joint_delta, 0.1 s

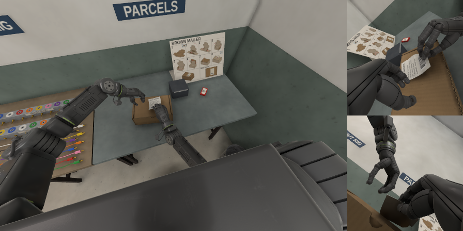R joints -6 -2 -23 88 18 25 -22, 518 -18 121, 91 22 -36, 35 8 93, 0, tips 13 34 104, 19 42 105, 4 42 106, -10 40 102, -23 40 92. L joints 58 29 -67 75 88 -56 -37, 568 59 132, -4 -8 -100, -34 94 -6, 26, tips 12 -20 105, 17 -58 105, 4 -58 105, -10 -59 102, -23 -61 92. Torso joints 857. Base. Head -16 58. Camera 119 -17 662, 50 -14 -85, -27 -96 0

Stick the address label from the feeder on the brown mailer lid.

R500504493470497531507501t501514494i497490496m500493496r500500500l500500500 L510447491459480508515499t500500500i500501500m500500500r500500500l500499500 B500500500
